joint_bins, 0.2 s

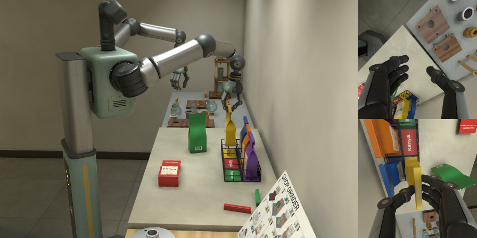R joints 112 2 -129 56 -71 46 -8, 644 -74 256, -11 6 -99, -87 48 12, 8, tips 0 -12 142, 23 14 146, 0 14 146, -23 13 146. L joints 125 40 -139 79 -72 30 -43, 601 401 274, 0 0 -100, 96 27 0, 38, tips 0 29 145, 23 -27 146, 0 -27 147, -23 -27 147. Torso joints 741. Base. Camera -386 -1587 821, 42 85 -32, 90 -44 -1

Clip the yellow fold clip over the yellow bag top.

119 129 131 130 134 118 133 0 128 128 128 128 128 128 128 128 128 128 128 128 128 128 128 128 128 128 128 78 128 128 128 128 128 128 128 128 128 128 128 128 128 128 128 128
